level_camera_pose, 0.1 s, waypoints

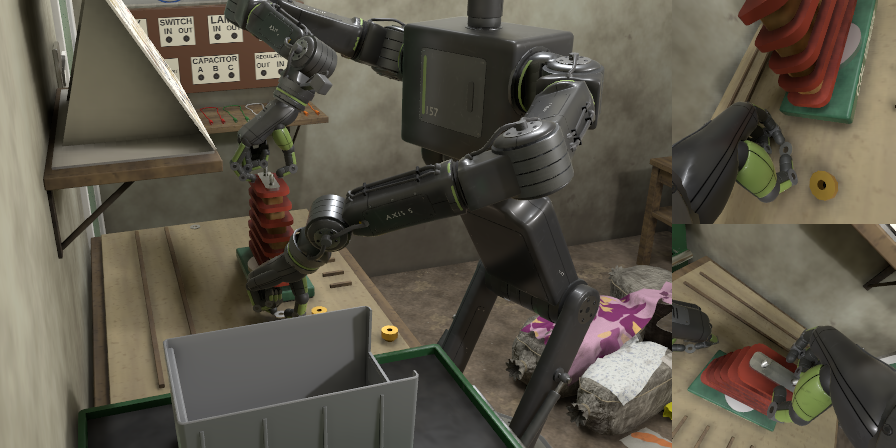R -123 437 1200, 6 100 -6, -95 4 -32, 20, tips 17 23 107, 17 73 107, 6 43 71, -10 40 65, -21 40 58. L -97 615 1040, 0 100 0, 88 0 -47, 6, tips 18 -32 106, 18 -62 107, 6 -45 64, -10 -42 57, -22 -41 52. Base. Camera 630, 0 40 92, 100 1 0
R469609550506600494405504468020t500500500i500500500m500500500r500500500l500500500 L476654510500600500588500453006t500500500i500500500m500500500r500500500l500500500 B500500500

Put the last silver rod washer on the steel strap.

R469604553507600494405504468019t501499500i500498500m500500506r500500501l500500501 L476641513500600499588499453000t501497499i501503499m500501500
